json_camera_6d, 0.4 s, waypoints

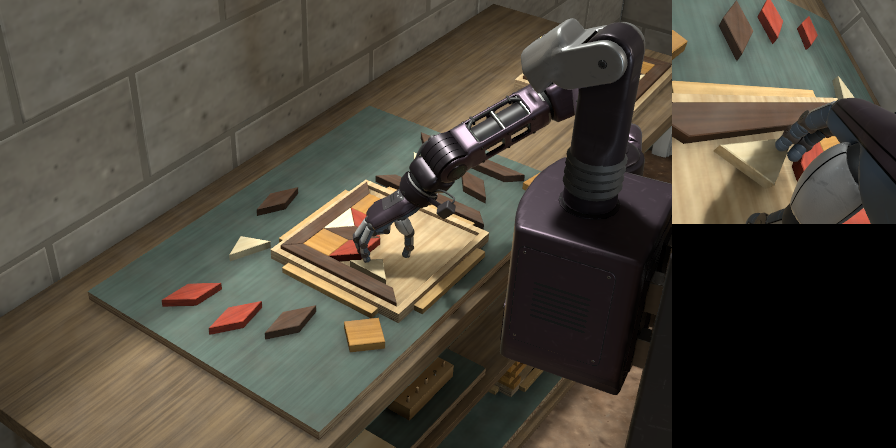R 84 48 1679, 4 80 60, -100 5 0, 52, tips 13 7 104, 20 73 105, 5 72 105, -8 35 53, -18 34 47. Base. Camera 1924, -1 -80 -60
{"arm": {"position": [0.084, 0.048, 1.679], "rotation": [0.024, 0.596, -0.803, -0.999, 0.047, 0.004], "gripper": 0.052, "thumb": [0.013, 0.007, 0.104], "index": [0.020, 0.073, 0.105], "middle": [0.005, 0.072, 0.105], "ring": [-0.008, 0.035, 0.053], "little": [-0.018, 0.034, 0.047]}, "base": [0.000, 0.000, 0.000]}

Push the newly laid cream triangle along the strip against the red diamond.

{"arm": {"position": [0.120, 0.061, 1.681], "rotation": [0.101, 0.588, -0.802, -0.990, 0.135, -0.026], "gripper": 0.053, "thumb": [0.013, 0.007, 0.104], "index": [0.020, 0.072, 0.105], "middle": [0.005, 0.072, 0.105], "ring": [-0.008, 0.035, 0.053], "little": [-0.018, 0.034, 0.047]}, "base": [0.000, 0.000, 0.000]}
